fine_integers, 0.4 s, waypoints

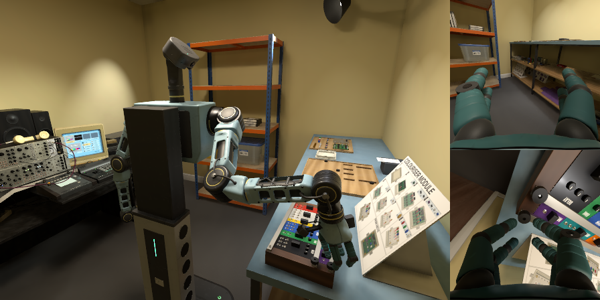R -143 -647 940, 12 -22 -97, 89 46 1, 23, tips 19 -20 131, 19 20 131, -19 19 131, -19 -19 131. L 204 261 733, 83 -54 10, -55 -83 4, 112, tips 19 66 131, 19 -66 131, -19 -66 131, -19 66 131. Base. Camera -730 -601 1401, 86 42 -28, 44 -90 -2
-14262,-64720,94025,15144,24875,-1890,2326,1864,-1957,13076,1857,1989,13093,-1857,1937,13095,-1857,-1930,13065,20425,26066,73281,17855,-4942,19484,11170,1857,6608,13106,1857,-6601,13108,-1857,-6603,13107,-1857,6609,13104,0,0,0

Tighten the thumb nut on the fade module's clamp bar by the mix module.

-13368,-63719,93193,3805,28532,-408,2337,1864,-1960,13073,1857,2009,13089,-1857,1879,13105,-1857,-1885,13071,20436,26036,73286,17866,-4949,19481,11170,1857,6610,13104,1857,-6606,13105,-1857,-6607,13105,-1857,6614,13101,11,-5,0
